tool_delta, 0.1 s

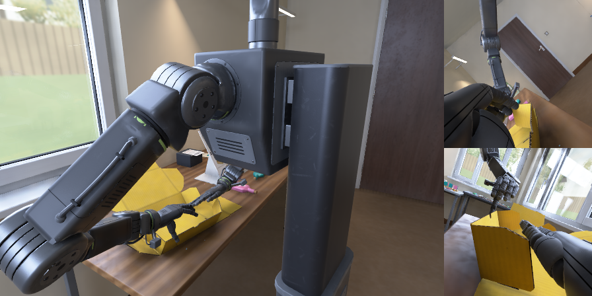R -46 525 874, -14 82 -55, -77 -44 -46, 23, tips 47 88 62, 22 121 81, 3 127 89, -15 122 81, -33 94 81. L -119 462 689, 38 82 43, -55 57 -61, 80, tips 13 7 104, 18 -86 105, 4 -86 105, -10 -86 102, -23 -85 87. Base. Camera 552, 0 29 96, 100 1 0

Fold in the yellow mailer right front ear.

R501500501500501501501t501499500i500500500m500502496r500501500l500507493 L473495508500500500499t500500500i500499500m500500500r500500500l500500500 B500500500
